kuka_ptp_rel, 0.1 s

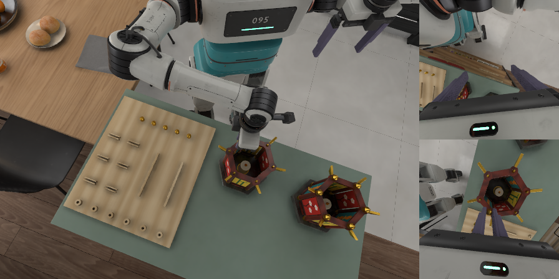R joints 115 25 -106 95 -67 84 -7, 451 -89 1049, -2 0 -100, 96 -29 -1, 17. L joints 125 61 -73 129 136 -112 81, 242 236 1183, 0 0 -100, 0 100 0, 128. Torso joints 390. Base. Camera 674 -260 1772, -32 10 -94, 16 99 5

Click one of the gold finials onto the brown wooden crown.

R: PTP_REL {A1 -1.21, A2 -4.18, A3 0.43, A4 -6.15, A5 0.16, A6 0.77, A7 -1.66}
R: GRIP(0.2)
